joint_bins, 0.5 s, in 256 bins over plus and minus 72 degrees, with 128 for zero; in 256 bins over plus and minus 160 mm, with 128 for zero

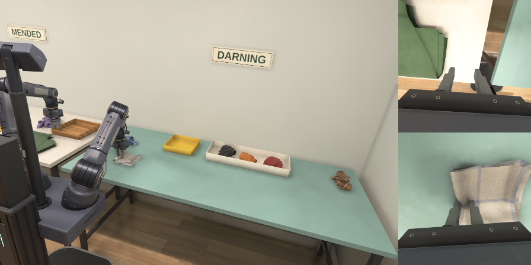R joints -16 55 2 79 -25 55 33, 542 -53 14, 0 0 -100, 1 -100 0, 19. L joints 4 19 -10 86 -17 71 -8, 463 363 182, 0 0 -100, 0 -100 0, 40. Torso joints 458. Base. Camera -740 -907 861, 89 23 -40, 28 -96 8

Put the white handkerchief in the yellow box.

129 127 128 129 128 128 127 32 128 128 128 128 128 128 128 92 128 128 128 128
